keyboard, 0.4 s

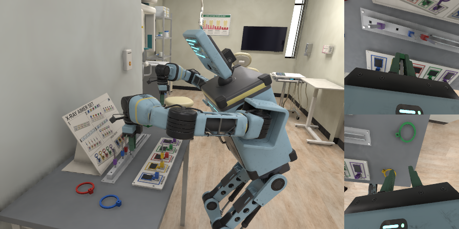R -54 431 1447, 0 100 0, -13 0 99, 37. L -168 501 952, -1 100 0, 21 0 98, 12. Base. Camera 605, 1 33 94, 100 -3 0

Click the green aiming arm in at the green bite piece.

L> d76 r15 w75 x12
